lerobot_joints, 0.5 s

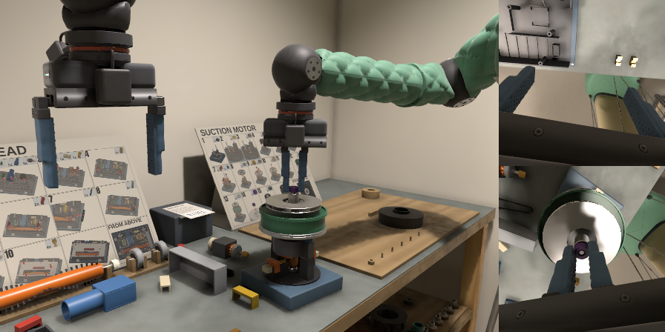R joints 57 28 -86 121 59 -94 134, 529 35 1024, 0 0 -100, -70 -71 0, 16. L joints 50 85 -72 138 71 -78 55, 457 407 1107, 0 0 -100, 0 -100 0, 110. Torso joints 931. Base. Camera -29 580 1204, 77 -61 -18, -62 -79 1
{"right_j1.pos": 57.4, "right_j2.pos": 28.5, "right_j3.pos": -85.6, "right_j4.pos": 120.6, "right_j5.pos": 59.2, "right_j6.pos": -94.3, "right_j7.pos": 134.2, "right_grip.pos": 15, "left_j1.pos": 49.8, "left_j2.pos": 85.3, "left_j3.pos": -72.3, "left_j4.pos": 138.3, "left_j5.pos": 70.5, "left_j6.pos": -77.7, "left_j7.pos": 54.7, "left_grip.pos": 100, "t1.pos": 931.0, "forward.pos": 0.0, "left.pos": 0.0, "turn_left.pos": 0.0}

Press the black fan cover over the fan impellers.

{"right_j1.pos": 57.4, "right_j2.pos": 28.5, "right_j3.pos": -85.6, "right_j4.pos": 120.6, "right_j5.pos": 59.2, "right_j6.pos": -94.4, "right_j7.pos": 134.2, "right_grip.pos": 29, "left_j1.pos": 49.8, "left_j2.pos": 85.2, "left_j3.pos": -72.4, "left_j4.pos": 138.3, "left_j5.pos": 70.5, "left_j6.pos": -77.7, "left_j7.pos": 54.7, "left_grip.pos": 100, "t1.pos": 931.0, "forward.pos": 0.0, "left.pos": 0.0, "turn_left.pos": 0.0}
